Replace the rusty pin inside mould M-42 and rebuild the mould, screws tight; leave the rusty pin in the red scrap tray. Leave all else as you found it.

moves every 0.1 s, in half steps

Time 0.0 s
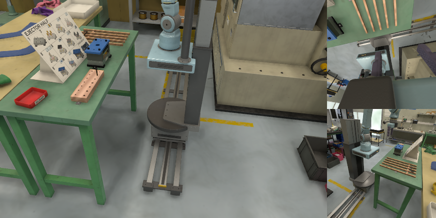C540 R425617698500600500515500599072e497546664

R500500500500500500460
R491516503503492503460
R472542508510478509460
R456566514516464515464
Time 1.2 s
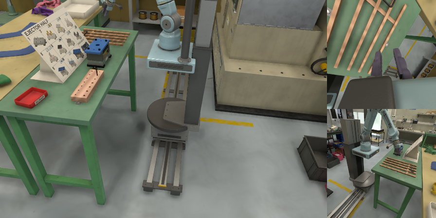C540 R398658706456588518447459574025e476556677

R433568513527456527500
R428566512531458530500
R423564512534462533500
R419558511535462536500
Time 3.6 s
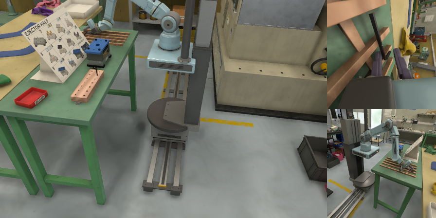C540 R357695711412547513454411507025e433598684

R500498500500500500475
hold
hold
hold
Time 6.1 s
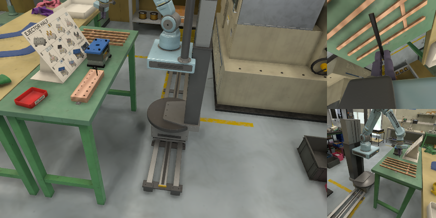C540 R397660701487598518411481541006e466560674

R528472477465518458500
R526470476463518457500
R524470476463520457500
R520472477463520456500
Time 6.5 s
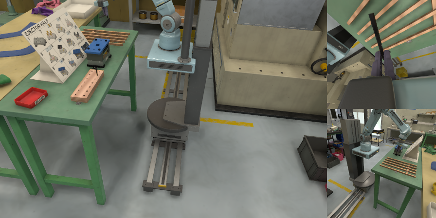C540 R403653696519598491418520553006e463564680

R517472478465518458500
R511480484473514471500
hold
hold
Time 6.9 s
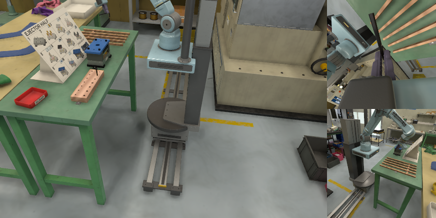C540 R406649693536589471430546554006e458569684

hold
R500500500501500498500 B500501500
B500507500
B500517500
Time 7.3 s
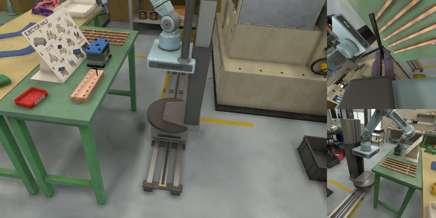C540 R406649691537588471431547554006e457569683

B499528500
B499539500
B500548500
B499555500
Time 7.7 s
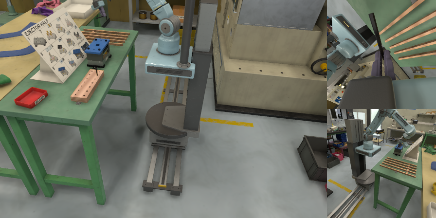C540 R403649673537588471431547554006e455569668

B499560500
B499562500
B499562499
B499561499
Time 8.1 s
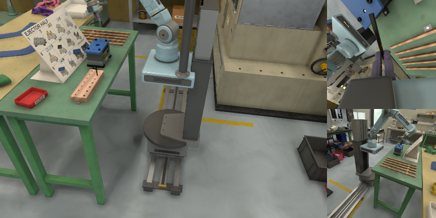C540 R400649646537588471431547555006e452569641

B499558500
B500552500
B499545500
B499536500
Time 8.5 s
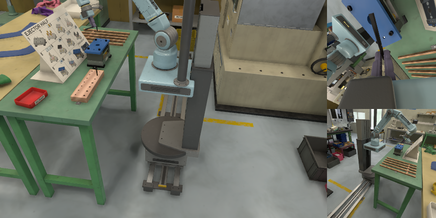C540 R397649624537588471431547555006e449569618

B500524500
B500513500
hold
R499500502
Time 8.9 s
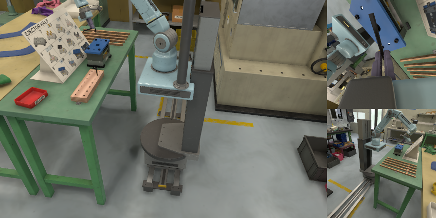C540 R396649619537588471431547555006e448569610

hold
hold
hold
R496522499486508511500
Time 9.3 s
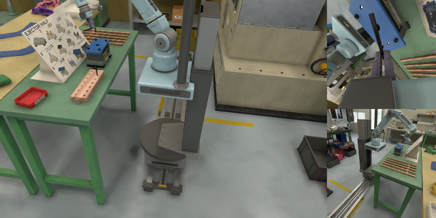C540 R396650619536588470430547554006e448569611

R492540498475514522500
R494530500480510517500
hold
hold
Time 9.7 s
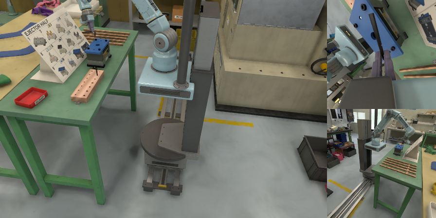C540 R395655619526587458429546553006e449570616

hold
hold
hold
R502512501504500501500
R501522502508500502500
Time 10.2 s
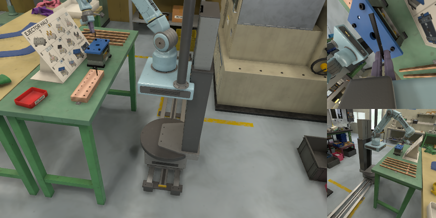C540 R395657619525588460429545554006e449570616

R499520502
R499516502
R500512500
R500508500
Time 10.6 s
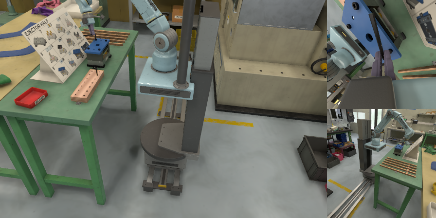C540 R395660619525589461429544555006e448571616

hold
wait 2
R501504502500498500500
R503504505500496500500
R505504506
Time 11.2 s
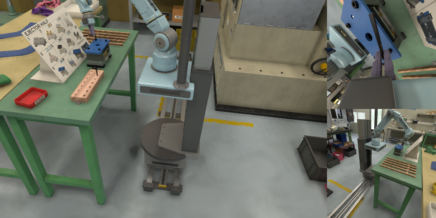C540 R395660620526589462428544554006e448571616

hold
R501504502500498500500
R502504501505494497500
R501504498511492491500
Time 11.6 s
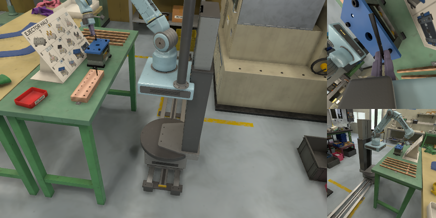C540 R395660620527589463427544552006e448571616

R499506498516492488500
R497504497516494488500
R499504498513494491500
R501504498506492495500
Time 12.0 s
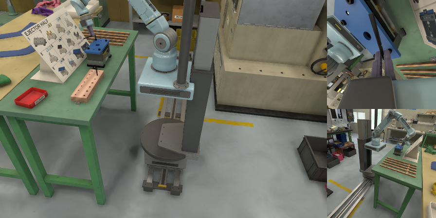C540 R395661619536590474428544553006e444573611

R502504501502486499500
R504504499500480500500
R504506499500474500500
R506506500500468500500
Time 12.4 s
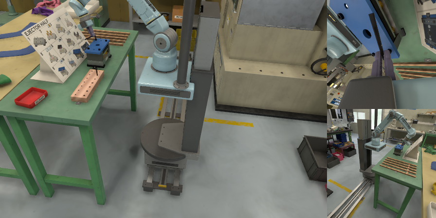C540 R395661619539590479422544545006e443573610

R506504500500464500500
R506504500500464500500
R506502500500464500500
R506504502500464500500
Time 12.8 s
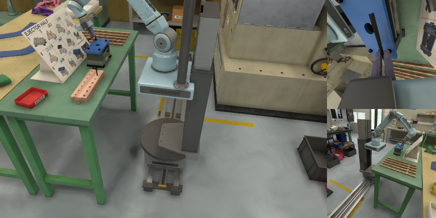C540 R397662618543590492413544521006e443572608

R506504502498466499500
R506504502498466499500
R506504502500464500500
R505504504500464500500
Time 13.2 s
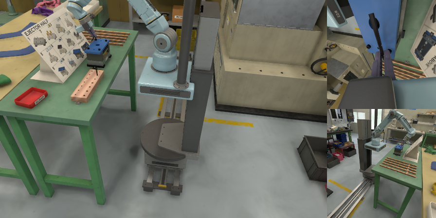C540 R398662618544590503410544498006e443571606

R505504504500466500500
R505504504499466502500
R505504504499464502500
R505504506500464500500
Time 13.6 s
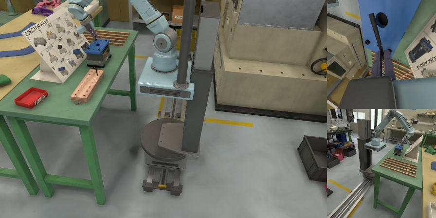C540 R399662619541590514414544475006e445569605

R505504506500466500500
R505504506500464500500
R503504505500472500500
hold
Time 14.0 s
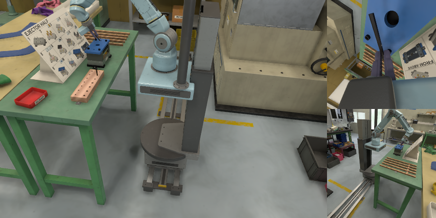C540 R400662620537590524422544455006e447567603

hold
R498502501498504499500
R498500501498510501500
R498502499493508510500
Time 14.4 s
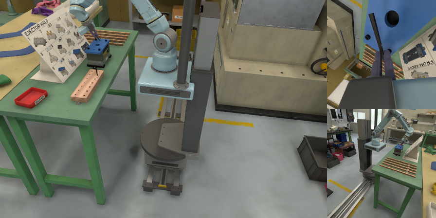C540 R400662620538590522421544457006e447567604

R498502499489502522500
R498502499486500527500
R498502499486500527500
R498504501486500527500
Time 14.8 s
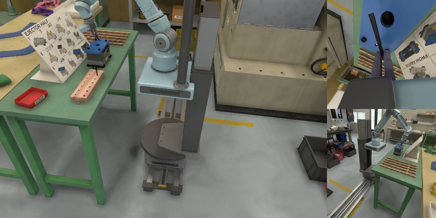C540 R400662619521597513415524454005e454563607

R499504502486500525500
R499504502486500525500
R499504502488498526500
R501502502493490517500
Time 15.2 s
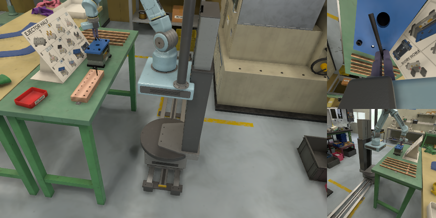C540 R400662619501600502412502452005e462560611

R501502502497480503500
R501502504500474500500
R501502504500472500500
R503502505500468500500
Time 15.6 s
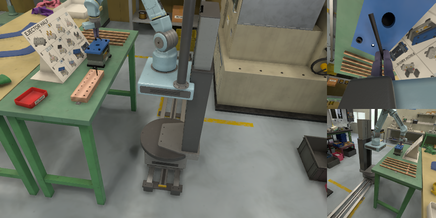C540 R400662620499600501422500438005e464559613

R503502505500464500500
R502502507500462500500
R502502507500464500500
R501502504500476500500
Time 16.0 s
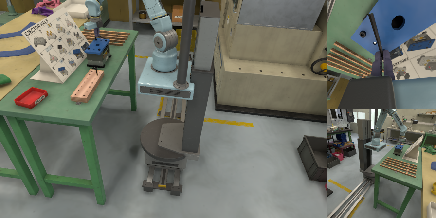C540 R401662621499600500441500419005e466560615

hold
hold
R498496499
R500488500501504498500
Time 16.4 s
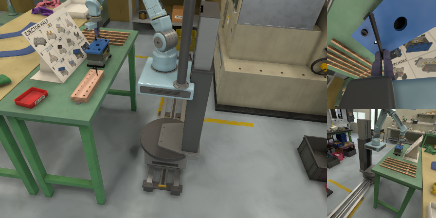C540 R401662621499600500445500417005e466560616

R502480499500518500500
R507480496498536501500
R512486495494554500500
R514492494492566498500
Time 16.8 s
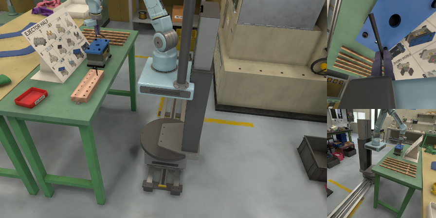C540 R402658621498600499430498429005e468557613

R514496494492570498500
R514496494492570500500
R516496494492570500500
R516496494492570500500
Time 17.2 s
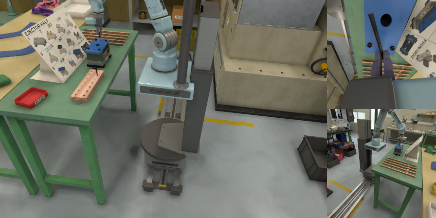C540 R406657619498600493402496481005e470555610

R514496494494570498500
R514496494494570498500
R512496493492568500500
R514496496492568500500
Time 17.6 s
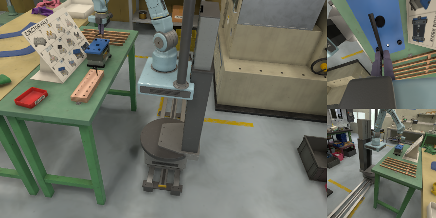C540 R409656618494599490406498534005e473553606

R514498496494562498500
R510496495496550499500
R505498497498528499500
R502500501498510499500
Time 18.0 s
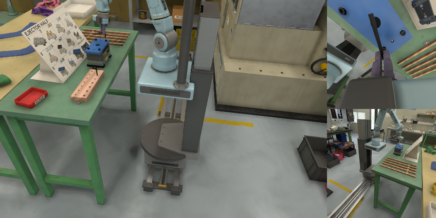C540 R411656617491599490425500566005e475552603

hold
hold
R499508502502502501500
R499518502
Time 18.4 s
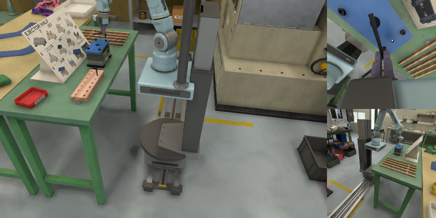C540 R411656618491599490426500567005e475552603

R499522502
R500518500
R500512500
R500508500
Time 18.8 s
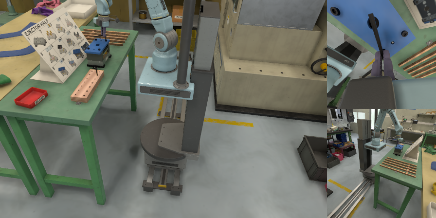C540 R411660618491599490426500567005e472553604

hold
hold
R502502501
R504502501499498502500
R505502504
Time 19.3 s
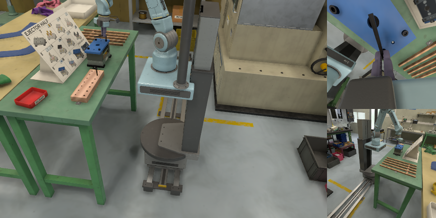C540 R412660618490599490425499566005e473553604

R505502504500498500500
hold
R503504503501498498500
R502504501504496495500
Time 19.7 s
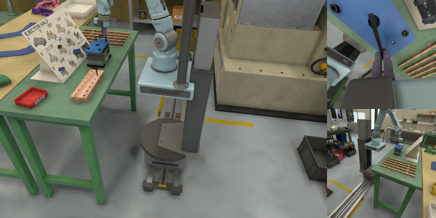C540 R412661618490599490424499565005e473553605

R500504500509492490500
R501506498514492488500
R499504498517494486500
R501504498514494489500
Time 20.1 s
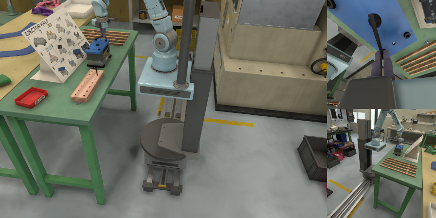C540 R412661617500600500420500560005e469554601

R501504498506494495500
R502504501500488500500
R504506499500480500500
R506504500502472501500
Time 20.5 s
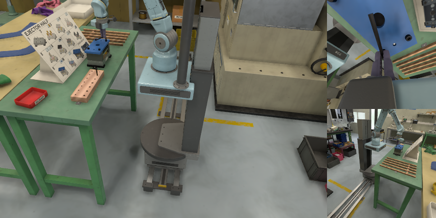C540 R412662617500600502414499551005e469554601

R506504500500468500500
R506504500500470500500
R504504501501480498500
R504504501501486498500
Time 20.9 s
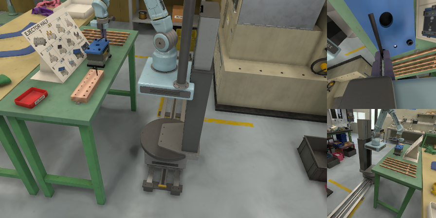C540 R413662616500600502406499534005e470553602

R504504501498488499500
R504504501498488499500
R504504501500488500500
R504504501500484500500
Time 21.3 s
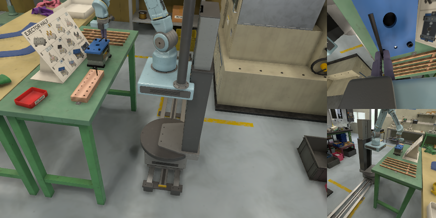C540 R413662616499600502403499525005e470553602

R506504502500474500500
R506504502501468498500
R506504502499466498500
R508504502498466499500
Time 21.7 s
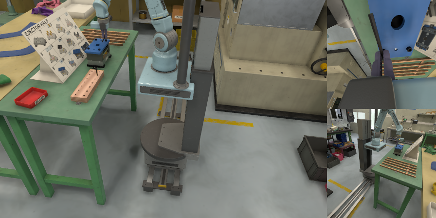C540 R414662616500600502400500501005e471553603

R508504502500466500500
R508504502500466500500
R507504504500464500500
R507504504498464499500
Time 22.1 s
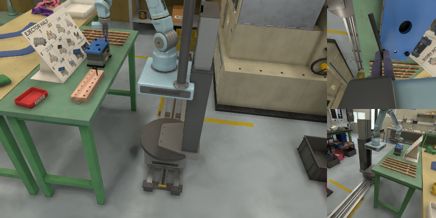C540 R416662617498600502403499475005e473553605

R505504504499466498500
R505504504501466498500
R505504504500466500500
R505504504500474500500
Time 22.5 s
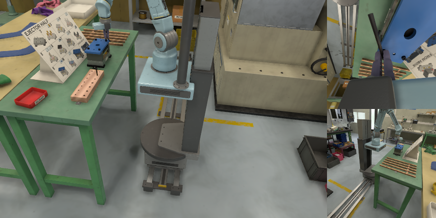C540 R417662617498600501412499452005e474553607

R501504502500486500500
hold
hold
R503500503499484498500
